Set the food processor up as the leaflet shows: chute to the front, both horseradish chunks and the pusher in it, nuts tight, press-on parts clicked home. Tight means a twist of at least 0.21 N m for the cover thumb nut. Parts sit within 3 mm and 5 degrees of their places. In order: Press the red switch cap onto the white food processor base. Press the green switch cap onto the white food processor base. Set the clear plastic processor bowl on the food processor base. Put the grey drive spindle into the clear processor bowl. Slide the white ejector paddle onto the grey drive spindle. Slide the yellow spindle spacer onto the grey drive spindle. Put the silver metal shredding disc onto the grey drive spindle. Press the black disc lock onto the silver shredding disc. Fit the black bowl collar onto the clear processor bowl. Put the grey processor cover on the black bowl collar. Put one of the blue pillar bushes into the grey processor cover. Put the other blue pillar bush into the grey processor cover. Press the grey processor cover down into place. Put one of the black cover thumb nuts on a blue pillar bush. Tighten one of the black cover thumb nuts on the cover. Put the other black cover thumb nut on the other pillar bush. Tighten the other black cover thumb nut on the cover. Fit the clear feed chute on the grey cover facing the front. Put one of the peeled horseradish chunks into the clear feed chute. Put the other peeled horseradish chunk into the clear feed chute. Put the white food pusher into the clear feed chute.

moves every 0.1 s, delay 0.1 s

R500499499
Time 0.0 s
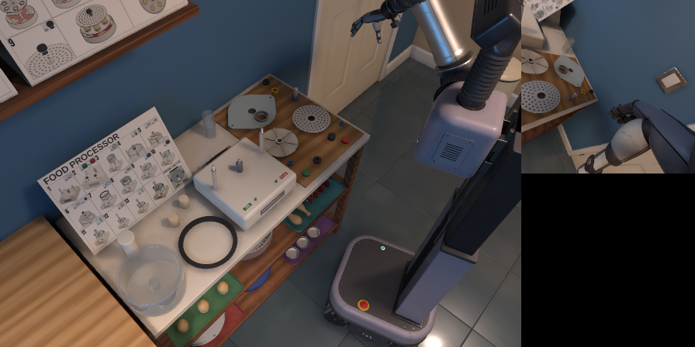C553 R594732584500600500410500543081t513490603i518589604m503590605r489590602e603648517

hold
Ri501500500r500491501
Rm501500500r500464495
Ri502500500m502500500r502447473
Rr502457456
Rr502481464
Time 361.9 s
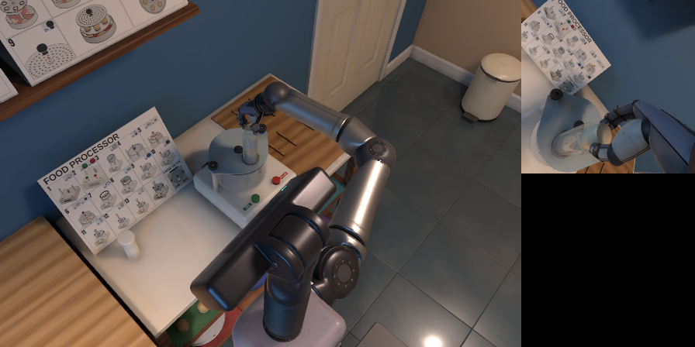C553 R491729469504600499427504568026t512517604i520557605m505555605r492536547e563685405

R499506499498500497500
R499505499498500498500
hold
R499501499
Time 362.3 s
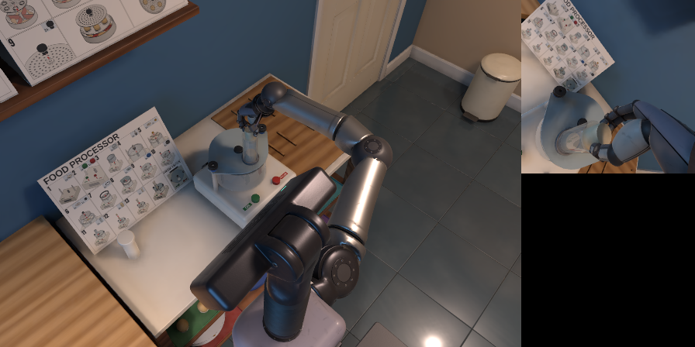C553 R491731469507600496427508568026t512517604i520557605m505555605r492536547e561684406

hold
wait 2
Rt500507499i500496499m500497499
R499498499t501500500i500499500m500499500
Rt500499500i500502500m500502500
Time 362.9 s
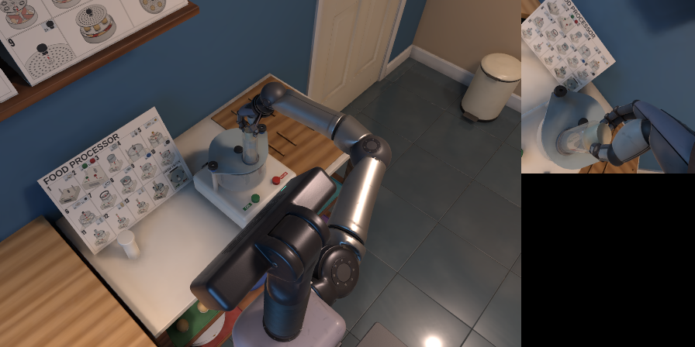C553 R491731469507600496427508568027t512516604i520557605m505556606r492536547e561684406

Rt500498500i500503500m500503500
Rt500497500i500504500m500504500
Rt500493500i500509500m500510500r500499502
Rt500486500i500516500m500518500r500499504
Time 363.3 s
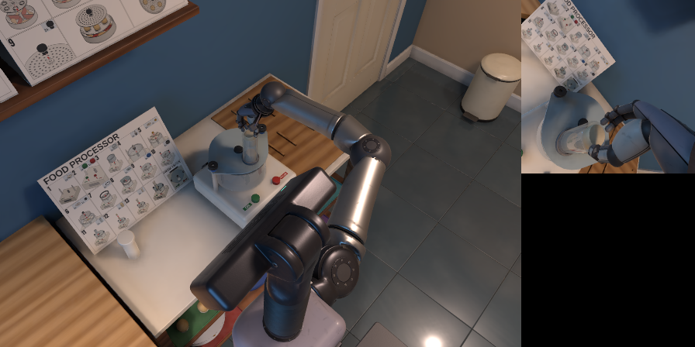C553 R491731469507600496427508568034t512514604i520561605m505559606r492536547e561684406

R499497498t500487500i500516500m500518500r500499504
R495488495t500492500r500499505
R488481491500499500500r500499504
R472486482500498500500r500499504e490492502
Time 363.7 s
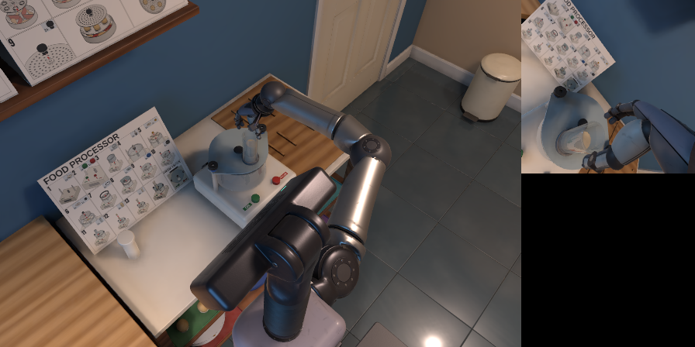C553 R490729468507600496427508568065t512500605i520578606m505579606r492534553e561683406

R457499472500497500500e485493504
R447512465501496501500
R443520463501496501500
R442524462501496502500
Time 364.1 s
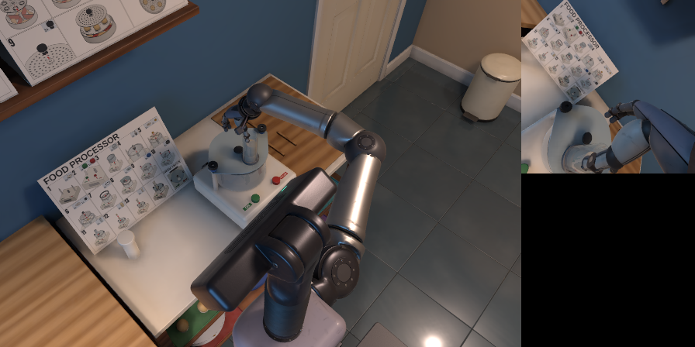C553 R476730459507600497425507565066t512500605i520578606m505579606r492534555e555680407

R442526462500496502500
R442527461500495502500
R442528461500495502500e458497507
R443529462501495501500e455499505
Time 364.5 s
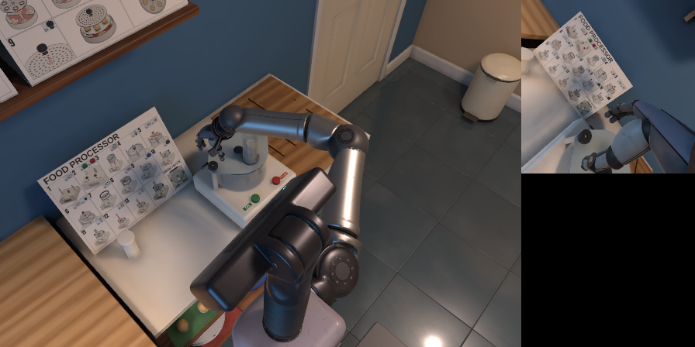C553 R457739447505600498421506562066t512500605i520578606m505579606r492534555e543677409

R443529462501495502500e452502504
R443530462501495502500e449502501
R443530462500496502500e447506499
R443531462500496502500e445509496
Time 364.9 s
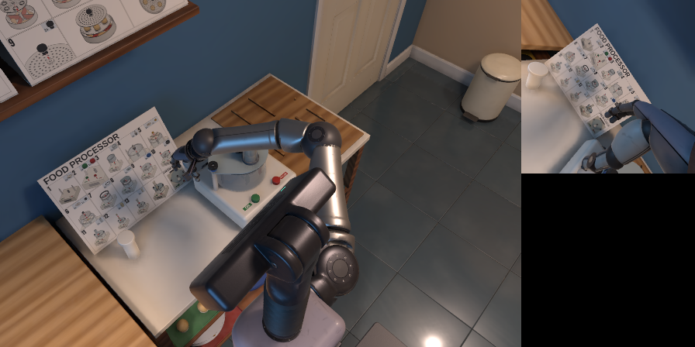C553 R442747437504600499419504558066t512500605i520578606m505579606r492534555e527678410

R443531462501496502500e445512493
R444532463501495502500e444516490
R444532463501495502500e445520487
R445533463501495502500e446524484
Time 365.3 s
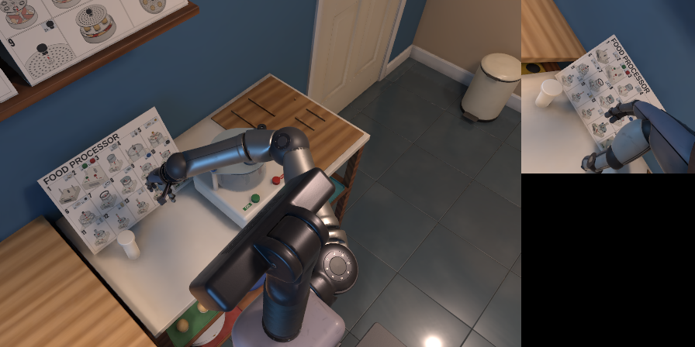C553 R424757425503600499416503554066t512500605i520578606m505579606r492534555e509683407

R445534463501496502500e447528480
R447535465501496502500
R451535467501496502500
R461532473501496502500
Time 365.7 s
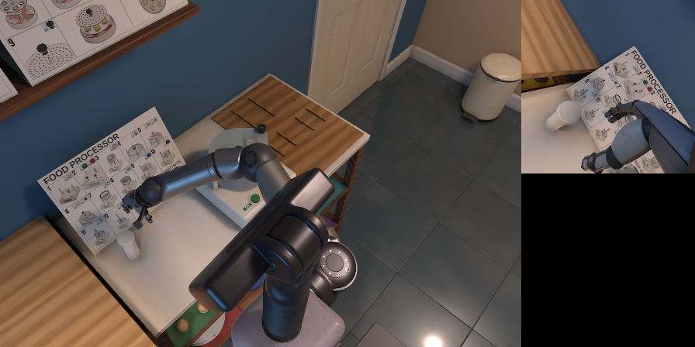C553 R405770413501600500413501550066t512500605i520578606m505579606r492534555e493692400

R473527481
R485518489
hold
hold
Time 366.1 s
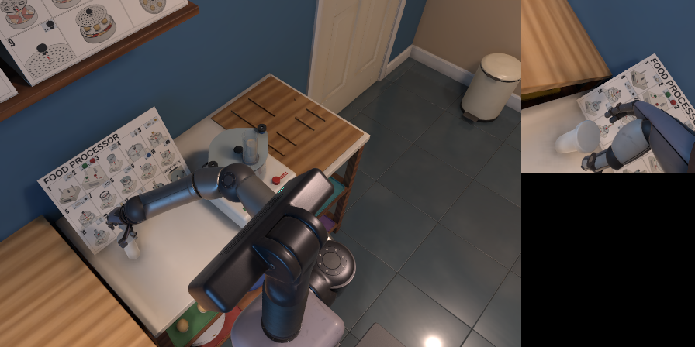C553 R398777408500600500412500548066t512500605i520578606m505579606r492534555e486698395

hold
hold
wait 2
R501507499
R501515499499499500500
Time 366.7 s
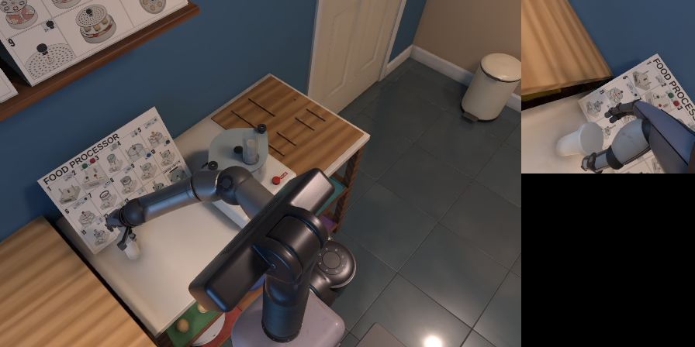C553 R398777408500600500412500548066t512500605i520578606m505579606r492534555e485699395

R501520499
R500518499
R500512499
hold
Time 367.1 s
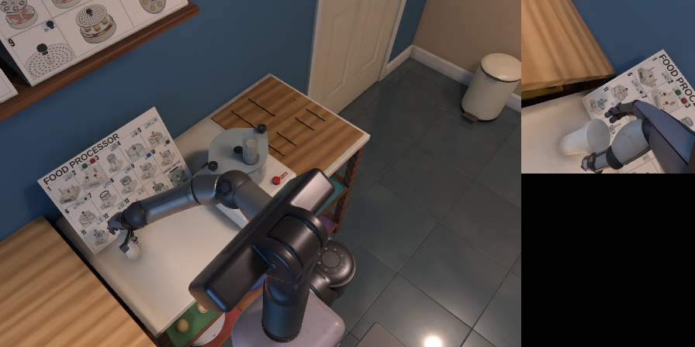C553 R398783408500600499412500547066t512500605i520578606m505579606r492534555e485703394

hold
hold
hold
R501501499t500503500i500497500m500496500
R501501499501501500500t500511500i500489500m500489500
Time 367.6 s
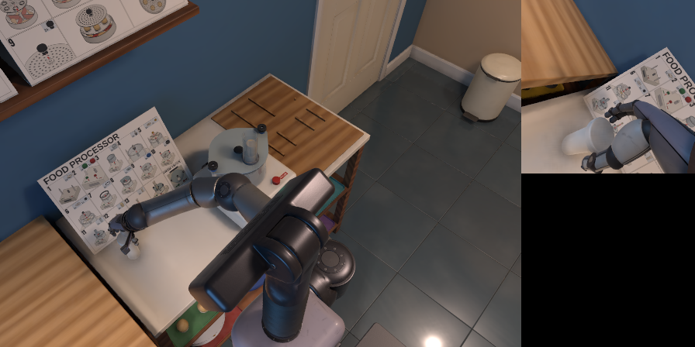C553 R398784408500600499412500547064t512501605i520577606m505578606r492534555e484703394

R501501499t500511500i500489500m500489500
Rt500511500i500489500m500488500
Rt501500500i500501500m500494500
Rt501505500i500499500m500498499
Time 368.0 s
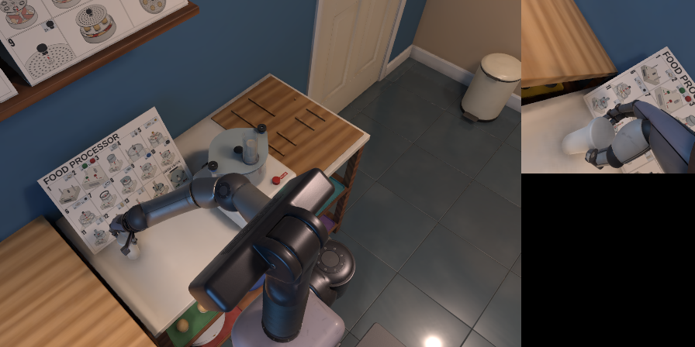C553 R398784408500600500412500548047t512508605i520568606m505568606r492534555e484703393

Rt501513499i499496499m500496498r500500498
Rt501519498i499492499m500493498
Rr500500497
Rt500518497i499490499m500490498
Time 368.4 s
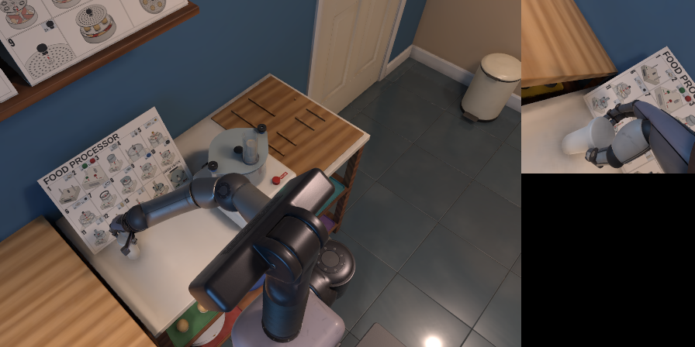C553 R398785408500600500412500548046t513510605i520568605m505568605r492534553e484703393

Rr500500498
R501497499r500500498
R503485501500499500500
R508470504r500500498e514481513
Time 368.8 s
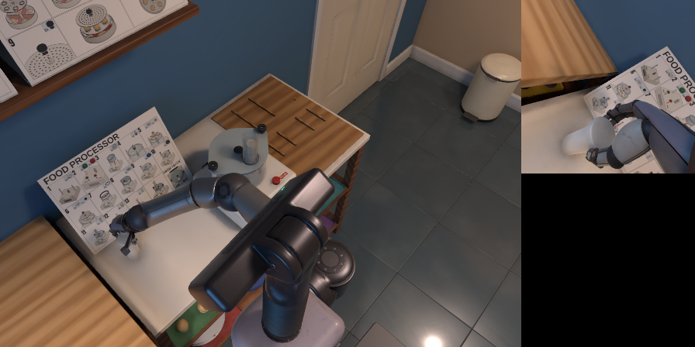C553 R399784408500600500412500547045t512510604i520568605m505568605r492534551e485702394

R518455510500498500500
R529447516500497500500r500500498
R538444522500496500500
R544445525500496500500
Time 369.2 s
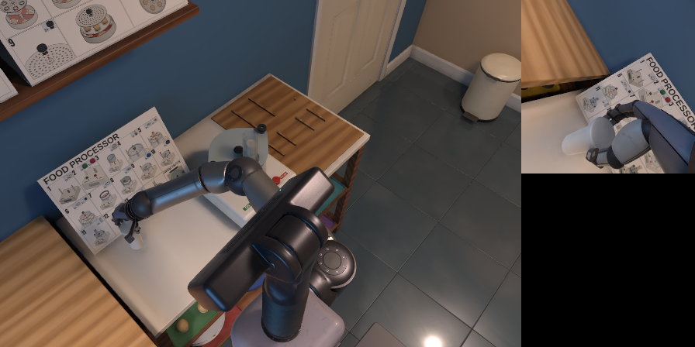C553 R407767414500600501410500544045t512510604i520568605m505568605r492534549e494691401

R547447527499496500500r500501499
R549449528499496499500e558474519
R550451528499496499500e560481516
R551452529500495500500
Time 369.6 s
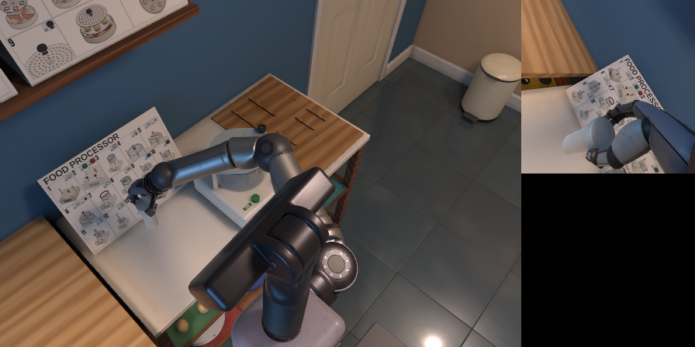C553 R420753423500600500409500541045t512510604i520568605m505568605r492535548e511682408

R551452529500495500500r500501499
R552453530500496500500
R552454530500496500500
R552455531500496500500
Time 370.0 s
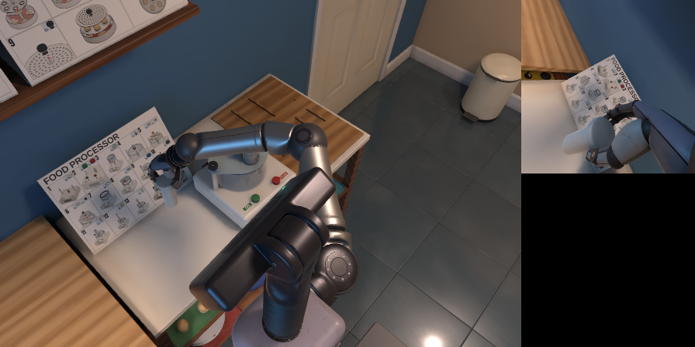C553 R439737434500600500407499537045t512510604i520568605m505568605r492536547e530678410

R552456530500495499500e548503498
R553456531500495499500
R554457531499496500500
R554458532499496500500
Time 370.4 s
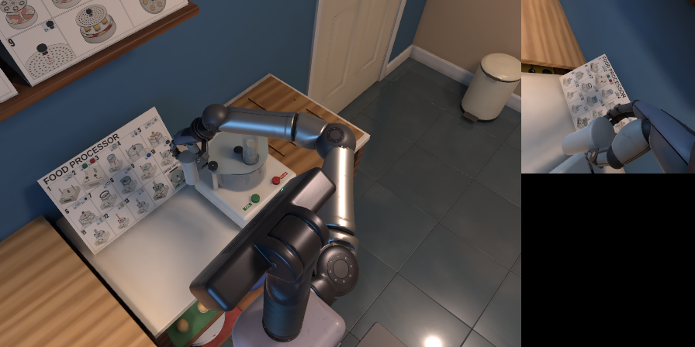C553 R453725443500600500405500533045t512510604i520568605m505568605r492536547e545679410

R554459532500496500500
R555460532500496500500
R555462532500496500500
R556464533500496500500
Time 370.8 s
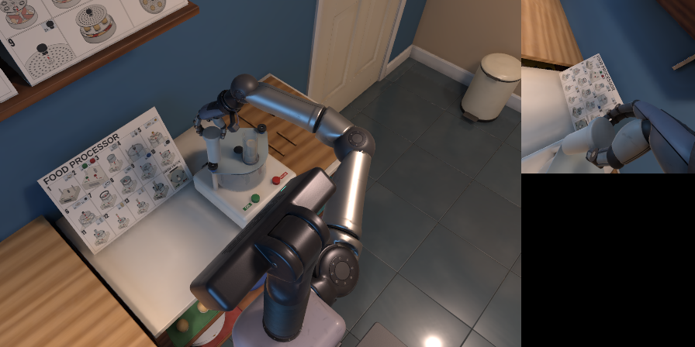C553 R470713454500600500404500529045t512510604i520568605m505568605r492536547e553680408

R557469534500496500500
R555476532500496499500e505503499
R545489526500496499500
R532501518
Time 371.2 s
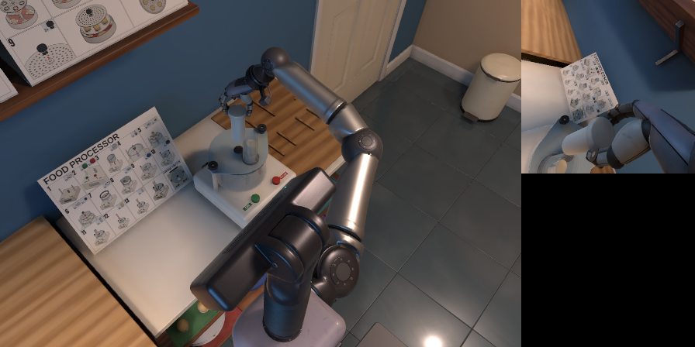C553 R487705465500600500403500524045t512510604i520568605m505568605r492536547e556680407

R517506510
R508505504
hold
hold
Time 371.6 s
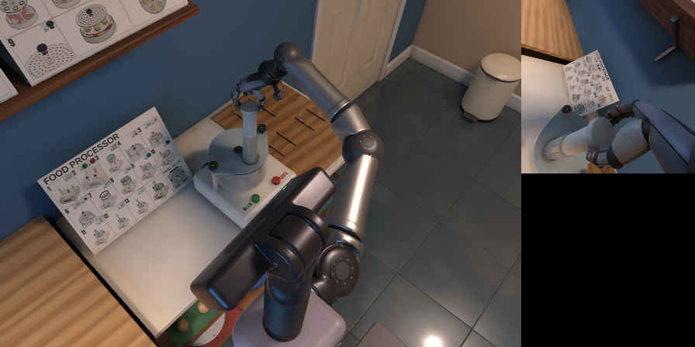C553 R492707468500600500403500523045t512510604i520568605m505568605r492536547e556681407

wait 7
R499498498
hold
hold
hold
hold
R499501499500500501500
R498503498
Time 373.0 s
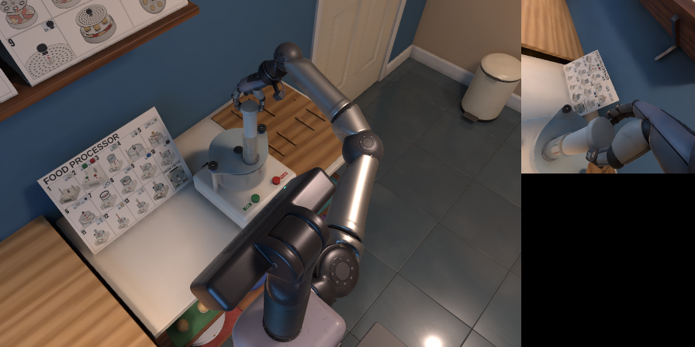C553 R492707468500600500403500523045t512510604i520568605m505568605r492536547e556681407

R498505498
R499505498500500501500
R499504498
R500503499
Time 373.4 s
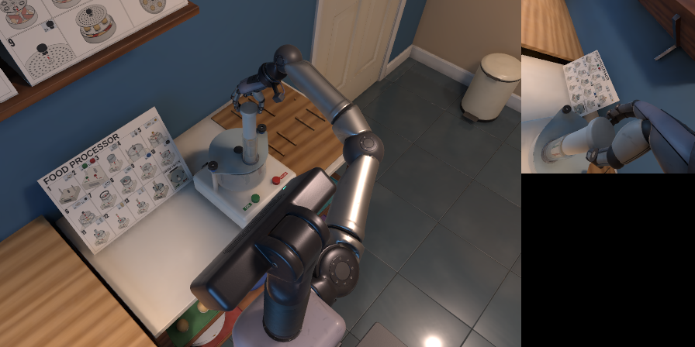C553 R491708468499600500403499523045t512510604i520568605m505568605r492536547e557682407

R500503499
R500503499
R499504498
R499505498
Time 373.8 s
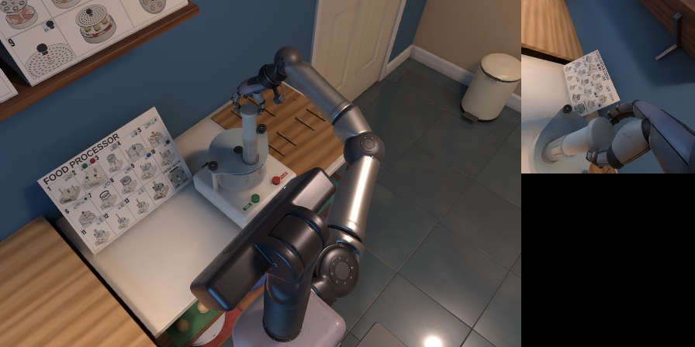C553 R491710468499600500403499523045t512510604i520568605m505568605r492536547e558683407

R499506498
R500506499
R500506499
R500506499
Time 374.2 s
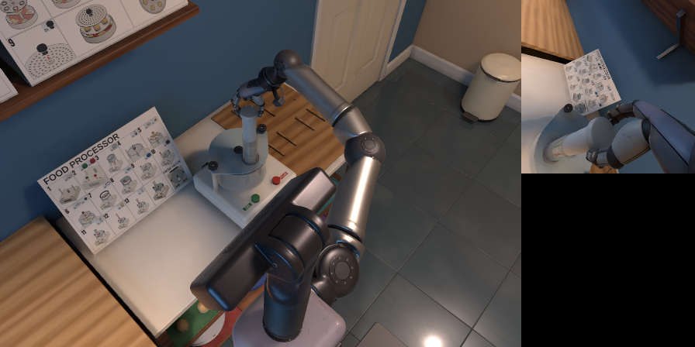C553 R491712468499600500403499523045t512510604i520568605m505568605r492536547e558683407

R500506498
R500506498
R500506499
R499507499
